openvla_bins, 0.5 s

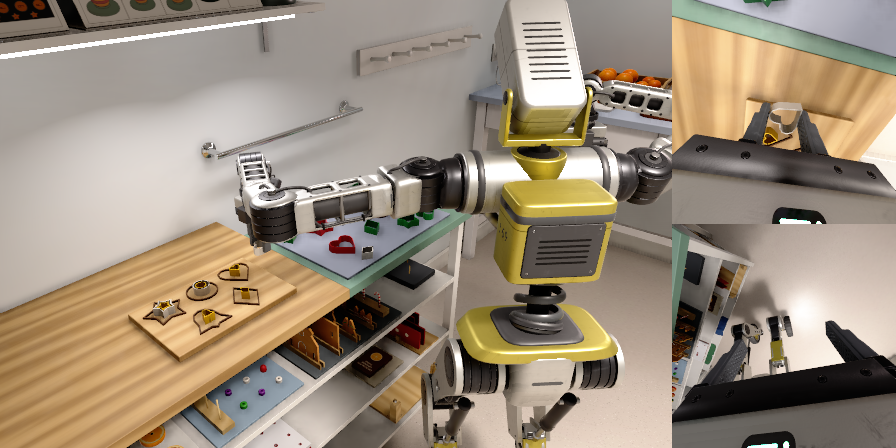R 607 -139 1348, 3 89 46, 100 -4 1, 110. L -189 49 1309, 3 88 47, 73 30 -62, 38. Base. Camera 722, -3 -88 -47

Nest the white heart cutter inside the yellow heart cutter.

128 128 128 128 128 128 255 107 136 114 130 193 163 76 128 128 128
